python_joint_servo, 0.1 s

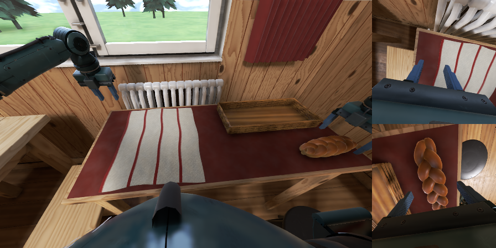R joints 96 94 -93 87 -91 94 -102, 342 -597 77, -1 -1 -100, -100 -9 1, 110. L joints 94 40 -81 73 84 -92 31, 597 268 145, 19 0 -98, -3 -100 0, 51. Torso joints 255. Base. Head -6 44. Camera 111 -9 426, 72 -7 -69, -10 -99 0
right.servo_j([1.676, 1.637, -1.620, 1.515, -1.589, 1.636, -1.786])
right.gripper.move(0.110)
left.servo_j([1.638, 0.697, -1.420, 1.273, 1.460, -1.606, 0.538])
left.gripper.move(0.051)
torso.move(0.255)
base.move(0.000, 0.000, 0.000)
head.move(-0.104, 0.768)

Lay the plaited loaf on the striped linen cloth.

right.servo_j([1.673, 1.637, -1.623, 1.515, -1.589, 1.629, -1.787])
